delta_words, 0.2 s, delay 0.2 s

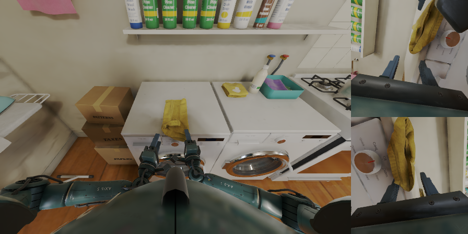R 56 504 368, -13 4 99, 1 -100 4, 52. L -84 473 318, 18 4 98, 1 100 -4, 49. Base. Head 0 45. Camera 1359, 0 71 71, 100 0 0

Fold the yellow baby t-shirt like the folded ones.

R up 8 away 1 close 12 L right 0 B500500500
